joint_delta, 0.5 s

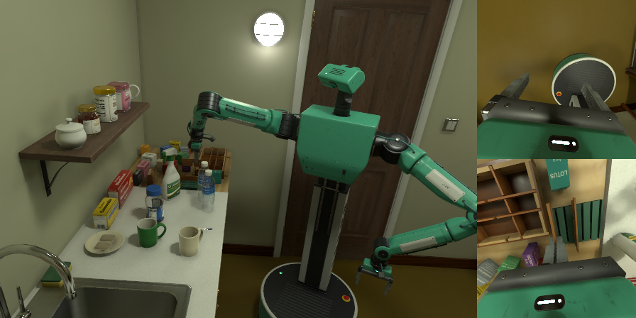R joints 114 39 104 108 79 57 103, 121 -730 1019, 1 -1 -100, 90 43 0, 3. L joints 53 60 -116 119 -144 55 -98, 290 299 739, 0 0 -100, 0 -100 0, 110. Torso joints 750. Base. Camera 1565 221 1804, -83 -39 -41, -45 89 6

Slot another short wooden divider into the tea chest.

R535614394509505541355497 L500500500500501500499500 B500500500
